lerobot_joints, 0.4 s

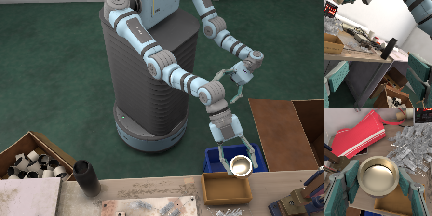R joints 73 11 40 -4 -61 36, 725 -368 241, 76 -25 -60, -54 -77 -36, 62. L joints 44 -10 47 83 -83 122, 500 -100 160, 0 -100 0, -87 0 50, 95. Torso joints 249. Camera 782 -798 1022, -38 44 -81, 74 67 1
{"right_j1.pos": 72.8, "right_j2.pos": 11.5, "right_j3.pos": 40.4, "right_j4.pos": -4.3, "right_j5.pos": -60.8, "right_j6.pos": 35.8, "right_grip.pos": 52, "left_j1.pos": 44.1, "left_j2.pos": -9.8, "left_j3.pos": 47.4, "left_j4.pos": 82.8, "left_j5.pos": -83.2, "left_j6.pos": 122.0, "left_grip.pos": 79, "t1.pos": 249.4}

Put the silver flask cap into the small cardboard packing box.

{"right_j1.pos": 73.1, "right_j2.pos": 11.5, "right_j3.pos": 40.8, "right_j4.pos": -4.3, "right_j5.pos": -61.7, "right_j6.pos": 35.6, "right_grip.pos": 44, "left_j1.pos": 44.0, "left_j2.pos": -9.9, "left_j3.pos": 48.7, "left_j4.pos": 82.6, "left_j5.pos": -83.3, "left_j6.pos": 123.1, "left_grip.pos": 79, "t1.pos": 209.7}
